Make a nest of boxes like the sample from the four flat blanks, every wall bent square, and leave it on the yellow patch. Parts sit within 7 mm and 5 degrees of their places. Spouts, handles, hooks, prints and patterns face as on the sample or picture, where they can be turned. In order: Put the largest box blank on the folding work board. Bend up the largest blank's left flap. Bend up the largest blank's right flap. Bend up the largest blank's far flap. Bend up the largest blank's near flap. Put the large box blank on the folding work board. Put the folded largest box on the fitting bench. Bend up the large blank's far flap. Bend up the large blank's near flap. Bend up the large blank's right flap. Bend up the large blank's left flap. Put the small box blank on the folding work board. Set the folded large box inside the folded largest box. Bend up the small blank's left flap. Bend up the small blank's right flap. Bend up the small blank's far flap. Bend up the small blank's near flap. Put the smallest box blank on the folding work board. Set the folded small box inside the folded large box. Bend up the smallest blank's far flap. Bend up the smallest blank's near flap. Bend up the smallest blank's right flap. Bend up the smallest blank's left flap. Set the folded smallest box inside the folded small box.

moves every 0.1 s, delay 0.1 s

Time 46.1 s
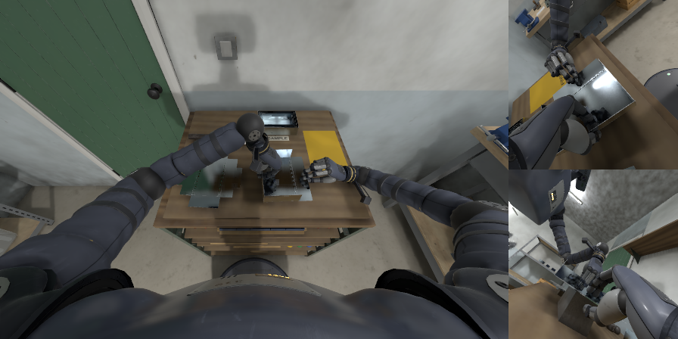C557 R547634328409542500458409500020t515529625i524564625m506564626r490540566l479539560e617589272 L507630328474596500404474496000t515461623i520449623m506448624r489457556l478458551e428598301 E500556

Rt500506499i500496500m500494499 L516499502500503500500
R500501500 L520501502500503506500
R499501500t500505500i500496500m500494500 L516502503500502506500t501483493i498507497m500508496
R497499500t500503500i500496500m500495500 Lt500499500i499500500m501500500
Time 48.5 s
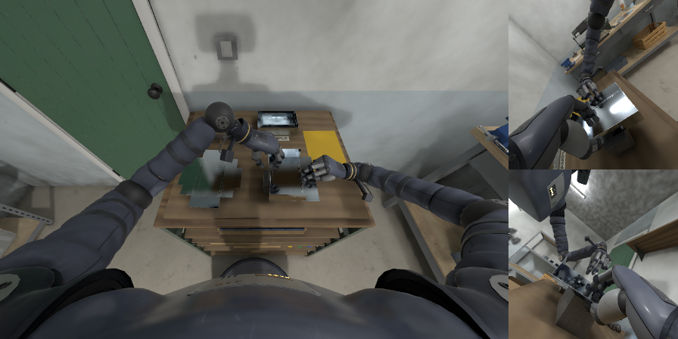C557 R546633328414552500448414501001t517537622i528552624m506554625r490541557l478541551e620586272 L509614329518598501402518501024t515473624i524433625m506434625r490459566l479461560e419603295 E500556

R497506499500500465500 L447502492499500480500t500499500i500501500m500501500
R496504499500500461500 L442505491500500482500t500492499i499504499m500504499r500500499l500499499
R495503499500500458500 L441506491500500484500t500499500i500501500m500501500r500501500l500499500
R495504499500500458500 L442507491499500484500t500494499i500504499m500504499r500500499l500500499
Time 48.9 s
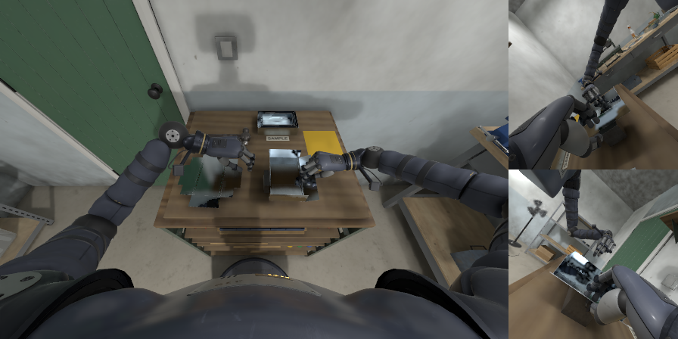C557 R545633328445584499416445500001t516538622i526553624m506554624r490542556l478541551e626573271 L488614326545589501411545500014t515467624i523438625m506438625r490459566l478461559e399610275 E500556

R495504500500500459500e493458525 L442508491499499485500t500502501i500499501m500499501r500500501l501500501
R494505500500500458500e483455535 L442509491500497488500t500502501e480500454
R495506500501500459500e474455542 L443510491501495491500e483498456
R496507500501500461500 L444512490501493494500
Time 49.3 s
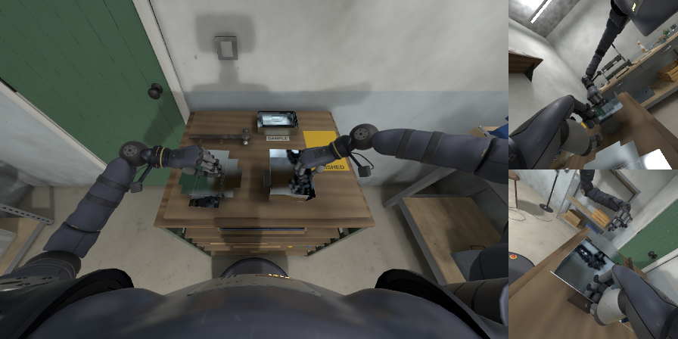C557 R544631328495600499400495500000t516537623i526552624m506552624r490542556l478541551e624556280 L464616321563578504422563498015t515468624i523437626m506438625r490460567l479461560e387610254 E500556

R497507501501500464500 L445513489501492495500r500500499
R499507501501500468500 L445513489501492495500
R502507501501500476500t505535482i494485493r500501500 L446513489501491495500
L447513489501491495500
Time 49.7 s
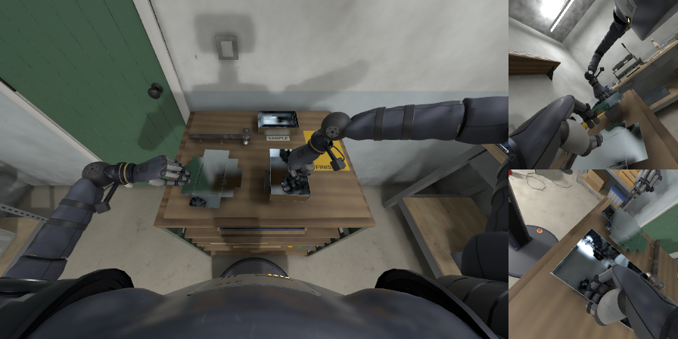C557 R542631328534594499406534501000t514536623i525550623m506552624r490542556l478541551e612542295 L440620317568572514429569490016t515469624i523437626m506438625r490460566l479461560e382607236 E500556

R506507500501499491500 L458516490501489493500
Ri498487495 L474521494502486489500e517512474
R506507500 L488525498503483487500
L499525500503483486500
